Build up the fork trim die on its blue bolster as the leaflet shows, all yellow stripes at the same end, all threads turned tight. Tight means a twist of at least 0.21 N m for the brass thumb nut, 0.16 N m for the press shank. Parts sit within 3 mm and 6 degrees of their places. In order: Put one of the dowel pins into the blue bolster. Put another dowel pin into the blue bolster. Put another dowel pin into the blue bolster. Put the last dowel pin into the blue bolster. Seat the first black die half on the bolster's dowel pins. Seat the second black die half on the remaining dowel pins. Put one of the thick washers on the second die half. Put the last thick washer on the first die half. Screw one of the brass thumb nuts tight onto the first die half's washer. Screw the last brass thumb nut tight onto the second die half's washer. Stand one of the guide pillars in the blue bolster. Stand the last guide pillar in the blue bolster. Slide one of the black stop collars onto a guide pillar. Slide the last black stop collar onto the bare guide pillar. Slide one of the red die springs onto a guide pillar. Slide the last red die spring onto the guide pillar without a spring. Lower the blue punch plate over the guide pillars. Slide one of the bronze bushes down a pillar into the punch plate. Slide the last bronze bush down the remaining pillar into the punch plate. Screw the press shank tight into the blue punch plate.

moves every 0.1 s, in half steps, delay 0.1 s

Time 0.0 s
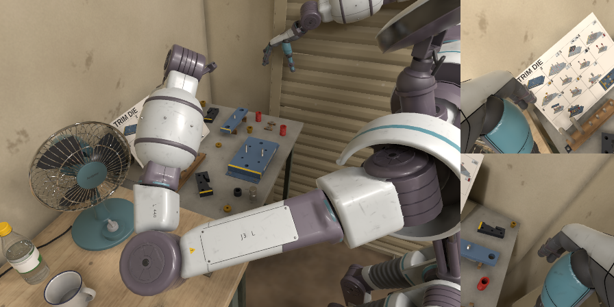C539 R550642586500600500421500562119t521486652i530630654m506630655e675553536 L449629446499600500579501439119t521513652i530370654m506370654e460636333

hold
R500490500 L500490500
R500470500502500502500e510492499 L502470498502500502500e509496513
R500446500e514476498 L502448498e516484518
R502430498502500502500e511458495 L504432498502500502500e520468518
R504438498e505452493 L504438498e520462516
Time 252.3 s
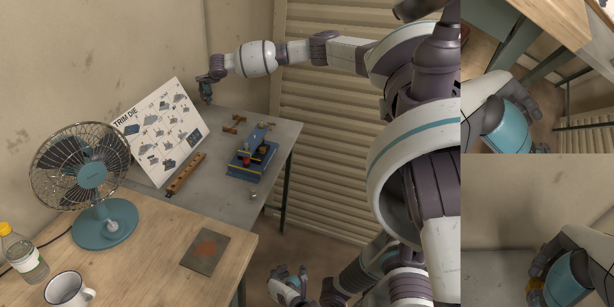C539 R467687590499600506453494588018t522539653i534577655m509578654e593606541 L541731383546540579584453475040t521473653i530412655m506412654e578661232

R540464398496466500500
R540468398496466498500
R540470396496464498500
R540468396496464500500
R542470398496466500500
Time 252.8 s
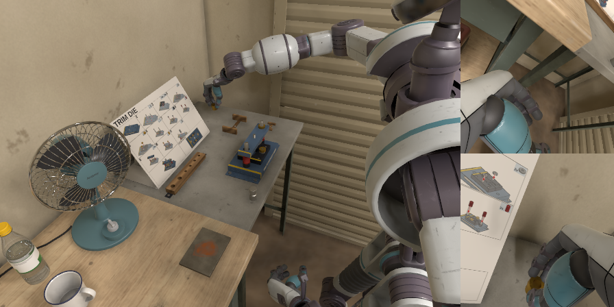C539 R477678564498600505429495570018t522539653i534577655m509578654e612598543 L541731383546540579584453475040t521473653i530412655m506412654e578661232

R540472398496466500500
R540472396498464500500
R540474396498464500500
R540476396496464498500
R540478396496464498500
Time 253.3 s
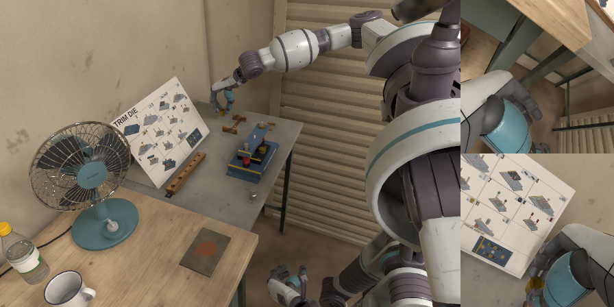C539 R487671537496600503411495546018t522539653i534577655m509578654e625592543 L541731383546540579584453475040t521473653i530412655m506412654e578661232

R540478396498464500500
R540480396498466500500
R540482396498466500500
R540484396496464498500
R540486396498464498500
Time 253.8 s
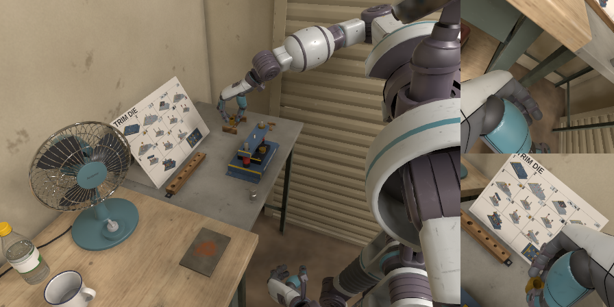C539 R498666510496600502401496516018t522539653i534577655m509578654e633588542 L541731383546540579584453475040t521473653i530412655m506412654e578661232

R540490396498464500500
R535494403498468500500
R532498419496472498500
R523500440498478498500
R515502459498486500500
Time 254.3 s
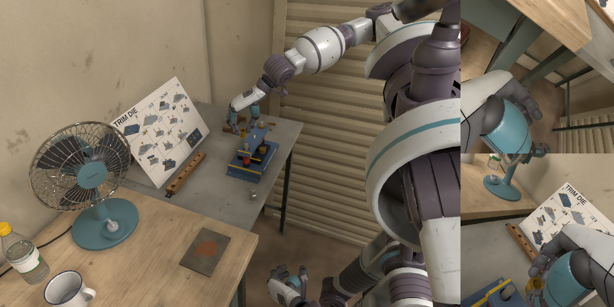C539 R507664487497600500401497488018t522539653i534577655m509578654e635587541 L541731383546540579584453475040t521473653i530412655m506412654e578661232

R507502479498492500500
hold
hold
hold
R500504500496500502500
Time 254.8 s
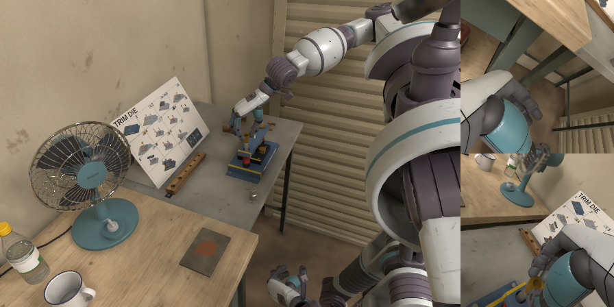C539 R509665483497600500401497483018t522539653i534577655m509578654e635587541 L541731383546540579584453475040t521473653i530412655m506412654e578661232

R502506500490500503500
R504508500490500501500
R504506502494500501500
R500508500
R500508500
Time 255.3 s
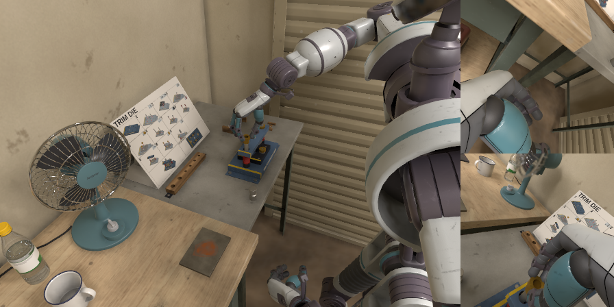C539 R509666483495600494402494484018t522539653i534577655m509578654e637586541 L541731383546540579584453475040t521473653i530412655m506412654e578661232

R500508500
R500510500
R500512500
R500512500
R500510500
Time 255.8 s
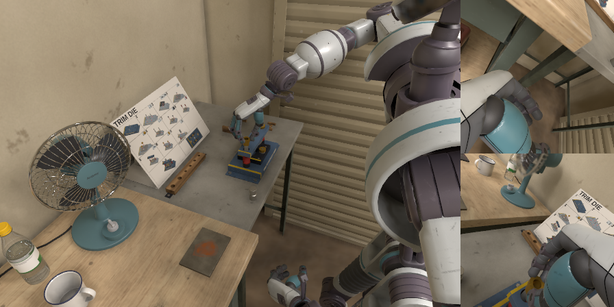C539 R509669483495600494402494484018t522539653i534577655m509578654e636587541 L541731383546540579584453475040t521473653i530412655m506412654e578661232

R500512500
R500512500
R500512500
R500510500
R500512500
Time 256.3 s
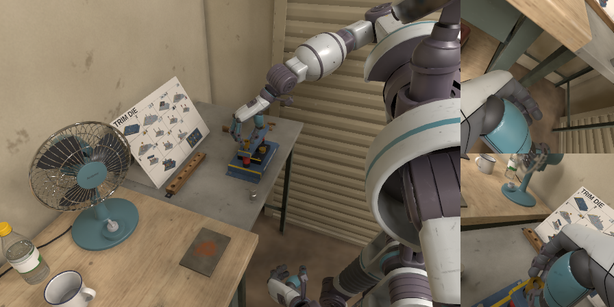C539 R509672483495600494402494484018t522539653i534577655m509578654e635588541 L541731383546540579584453475040t521473653i530412655m506412654e578661232

R500510500
R500510500
R500508500
R500508500
R500508500
